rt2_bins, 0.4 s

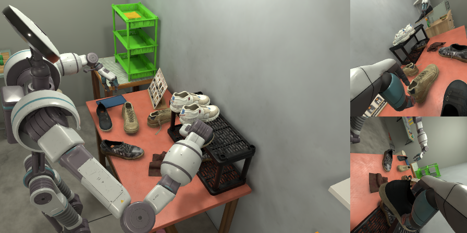R 660 -246 375, 54 13 -83, -23 97 1, 41, tips 22 24 153, 30 85 154, 6 87 155. L 498 600 215, 13 -12 -98, -70 69 -18, 20, tips 22 -30 153, 23 -86 154, 9 -54 93. Base. Camera -20 -1189 1399, 40 69 -61, 88 -46 7

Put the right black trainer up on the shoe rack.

0 199 132 141 127 128 98 201 128 128 128 128 128 128 128 128 128 128 128 128 128 128 128 212 128 128 128 128 128 128 128 128 128 128 128 128
